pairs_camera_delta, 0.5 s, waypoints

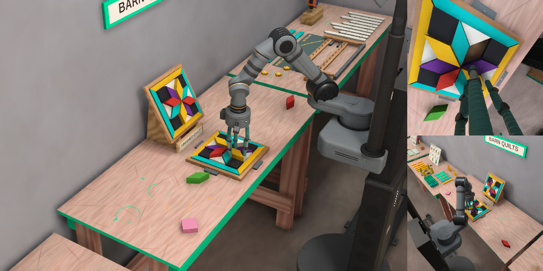R 136 62 2294, 0 83 55, 81 -33 49, 53. Base. Camera 1377, 0 -83 -55

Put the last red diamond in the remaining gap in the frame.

position x=+0 y=-11 z=-5 rotation rx=+0.0 ry=-0.1 rz=+0.1 grip=-1
